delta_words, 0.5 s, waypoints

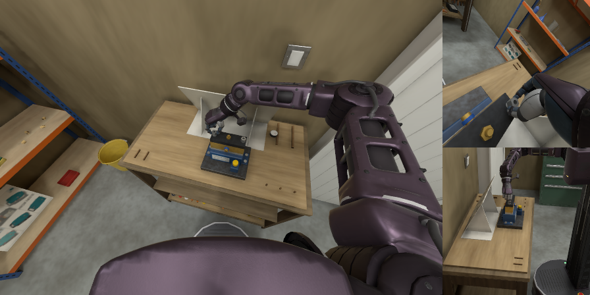R -26 458 369, 1 100 1, -100 1 1, 5, tips 13 28 104, 13 55 105, 5 37 56, -8 34 50, -18 34 45. Base. Head 0 57. Camera 655, 0 84 54, 100 0 0

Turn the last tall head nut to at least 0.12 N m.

R down 1 near 2 cw 37 close 5t501511496i502486496m500500497r499502497l500501498 B500499500 E495498
